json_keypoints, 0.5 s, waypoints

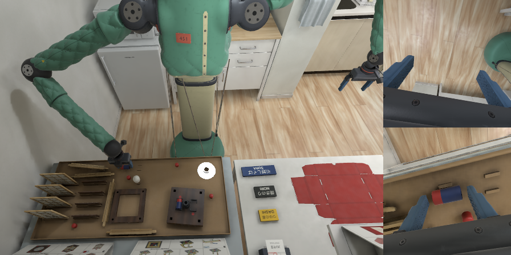R 477 -411 32, 0 1 -100, -3 100 1, 68. L 150 848 316, 0 0 -100, 0 -100 0, 110. Base. Camera 983 25 1146, -57 -4 -82, -2 100 -3
{"right": {"points": [476.6, -411.6, 151.5, 477.9, -454.7, 31.3, 475.4, -367.2, 31.7]}, "left": {"points": [150.1, 848.1, 435.8, 149.7, 782.9, 316.0, 149.8, 912.9, 315.7]}, "base": [0.0, 0.0, 0.000]}

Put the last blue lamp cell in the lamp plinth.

{"right": {"points": [476.6, -411.7, 151.7, 477.3, -440.8, 31.7, 475.6, -381.8, 31.8]}, "left": {"points": [149.8, 848.1, 435.8, 149.5, 783.0, 315.8, 149.6, 913.0, 315.7]}}
